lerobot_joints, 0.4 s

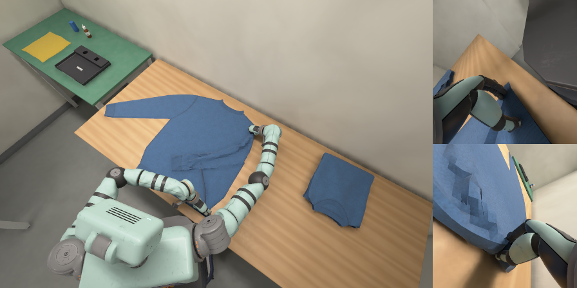R joints 50 60 -11 36 117 -79 -66, 603 -557 14, 24 -12 -96, 67 74 7, 0, tips 12 30 105, 18 39 104, 4 38 105. L joints 91 3 -84 97 105 -61 -8, 213 -193 15, 4 4 -100, 68 73 6, 50, tips 13 -11 104, 17 -75 105, 4 -72 105. Torso joints 190. Base. Camera 80 -240 1048, 42 -8 -90, -16 -99 1
{"right_j1.pos": 49.9, "right_j2.pos": 59.8, "right_j3.pos": -11.2, "right_j4.pos": 35.5, "right_j5.pos": 116.7, "right_j6.pos": -78.6, "right_j7.pos": -65.9, "right_grip.pos": 0, "right_thumb_x.pos": 11.5, "right_thumb_y.pos": 30.4, "right_thumb_z.pos": 104.8, "right_index_x.pos": 18.3, "right_index_y.pos": 39.0, "right_index_z.pos": 104.4, "right_middle_x.pos": 3.6, "right_middle_y.pos": 38.0, "right_middle_z.pos": 104.8, "left_j1.pos": 90.9, "left_j2.pos": 3.0, "left_j3.pos": -84.3, "left_j4.pos": 97.3, "left_j5.pos": 104.5, "left_j6.pos": -60.8, "left_j7.pos": -8.3, "left_grip.pos": 62, "left_thumb_x.pos": 13.0, "left_thumb_y.pos": -10.9, "left_thumb_z.pos": 104.4, "left_index_x.pos": 17.2, "left_index_y.pos": -75.3, "left_index_z.pos": 105.0, "left_middle_x.pos": 3.6, "left_middle_y.pos": -71.8, "left_middle_z.pos": 104.9, "t1.pos": 189.7, "forward.pos": 0.0, "left.pos": 0.0, "turn_left.pos": 0.0}

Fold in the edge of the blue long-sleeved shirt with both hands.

{"right_j1.pos": 50.0, "right_j2.pos": 59.7, "right_j3.pos": -11.2, "right_j4.pos": 35.2, "right_j5.pos": 116.7, "right_j6.pos": -78.6, "right_j7.pos": -66.2, "right_grip.pos": 0, "right_thumb_x.pos": 18.3, "right_thumb_y.pos": 68.4, "right_thumb_z.pos": 81.8, "right_index_x.pos": 13.4, "right_index_y.pos": 15.1, "right_index_z.pos": 88.5, "right_middle_x.pos": 4.6, "right_middle_y.pos": 24.9, "right_middle_z.pos": 96.4, "left_j1.pos": 90.3, "left_j2.pos": 2.4, "left_j3.pos": -82.8, "left_j4.pos": 97.5, "left_j5.pos": 104.7, "left_j6.pos": -59.7, "left_j7.pos": -8.8, "left_grip.pos": 58, "left_thumb_x.pos": 13.0, "left_thumb_y.pos": -9.8, "left_thumb_z.pos": 104.3, "left_index_x.pos": 18.2, "left_index_y.pos": -68.6, "left_index_z.pos": 105.4, "left_middle_x.pos": 3.5, "left_middle_y.pos": -69.0, "left_middle_z.pos": 105.0, "t1.pos": 189.5, "forward.pos": 0.1, "left.pos": 0.0, "turn_left.pos": 0.0}
